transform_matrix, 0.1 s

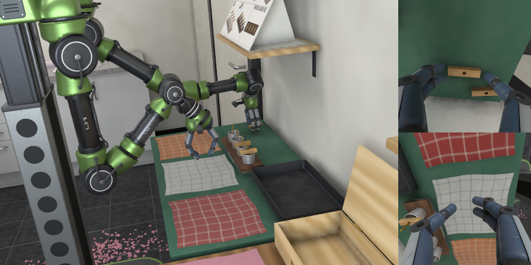R 424 -147 117, 3 0 -100, -100 4 -3, 29, tips 0 -24 146, 12 22 147, -12 22 147. L 711 273 22, 2 0 -100, -3 100 0, 73, tips 0 45 145, 12 -45 146, -12 -45 146. Base. Camera 260 -1405 695, 12 92 -37, 98 -16 -10
right matrix: -0.035 -0.999 0.034 0.424 -0.999 0.035 0.003 -0.147 -0.005 -0.034 -0.999 0.117; gripper: 0.029; thumb: 0.000 -0.024 0.146; index: 0.012 0.022 0.147; middle: -0.012 0.022 0.147
left matrix: -0.999 -0.034 0.017 0.711 -0.034 0.999 -0.001 0.273 -0.017 -0.002 -1.000 0.022; gripper: 0.073; thumb: 0.000 0.045 0.145; index: 0.012 -0.045 0.146; middle: -0.012 -0.045 0.146
base: 0.000 0.000 0.000

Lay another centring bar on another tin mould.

right matrix: -0.035 -0.999 0.035 0.424 -0.999 0.035 0.003 -0.147 -0.005 -0.034 -0.999 0.117; index: 0.012 0.022 0.146
left matrix: -0.999 -0.038 0.020 0.710 -0.038 0.999 0.002 0.273 -0.020 0.001 -1.000 0.017; gripper: 0.074; thumb: 0.000 0.046 0.145
